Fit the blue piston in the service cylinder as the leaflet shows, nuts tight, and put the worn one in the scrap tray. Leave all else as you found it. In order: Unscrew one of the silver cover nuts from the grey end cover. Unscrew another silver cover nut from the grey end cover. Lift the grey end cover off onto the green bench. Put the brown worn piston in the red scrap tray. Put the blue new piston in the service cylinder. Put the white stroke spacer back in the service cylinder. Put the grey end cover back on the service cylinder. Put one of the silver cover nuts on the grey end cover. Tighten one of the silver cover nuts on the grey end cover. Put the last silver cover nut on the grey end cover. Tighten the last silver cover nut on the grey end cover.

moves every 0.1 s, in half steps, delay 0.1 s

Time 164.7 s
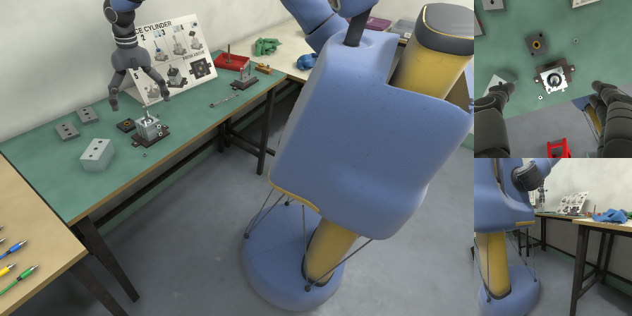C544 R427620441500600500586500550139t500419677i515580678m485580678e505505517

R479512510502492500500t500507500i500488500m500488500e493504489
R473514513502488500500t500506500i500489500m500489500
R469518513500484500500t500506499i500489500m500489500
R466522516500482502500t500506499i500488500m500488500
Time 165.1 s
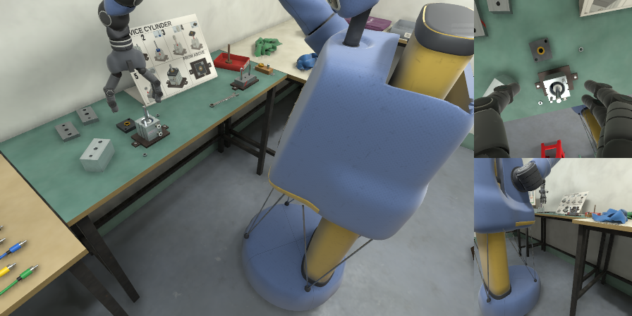C544 R422623444501600500582500557117t500427677i515567678m485567678e504506515

R462522518500480502500t500507500i500488500m500488500
R460522520500478502500t500508500i500488500m500488500
R462522518500478502500t500509500i500488500m500488500
R464522518500480502500t500509500i500495500m500495500
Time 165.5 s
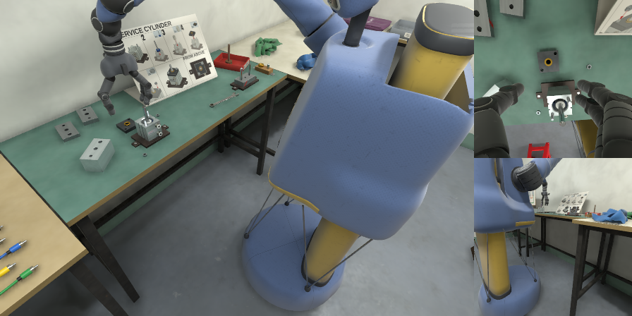C544 R413629449500600500572500570094t500436677i515553678m485553678e500509513

R467520516500484500500t500510500i500495500m500495500
R473518513500488500500t500510500
R479516510502492502500t500510500
R485514508502494502500t500500499i500497500m500497500
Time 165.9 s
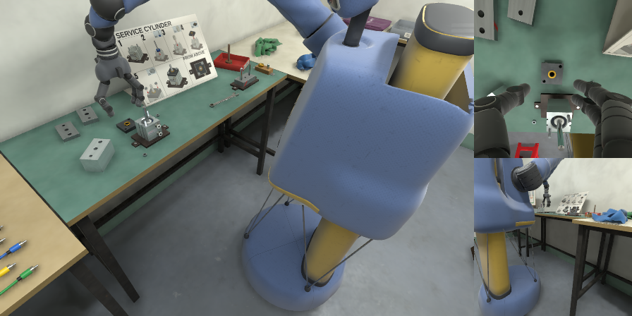C544 R406634452501600500563500577077t500448677i515547678m485547678e497512511

R490512503500496502500t500502499i500495499m500495499
R494510501t500501500i500499500m500499500
R498504500t500507500i500498500m500498500
Rt500501500i500501500m500501500
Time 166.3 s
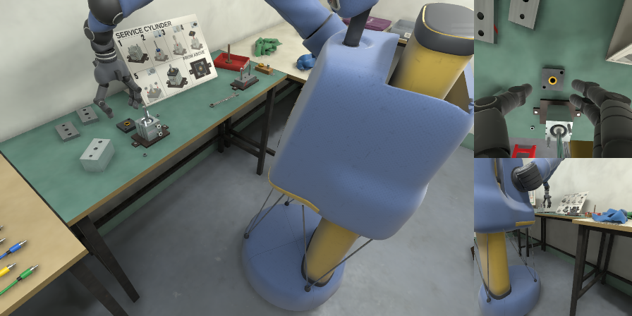C544 R404637454500600500561500579071t500451676i515544678m485544678e495514510

Rt500501500i500502500m500502500
Ri500502500m500502500
R502500498
R502510498
R502520496
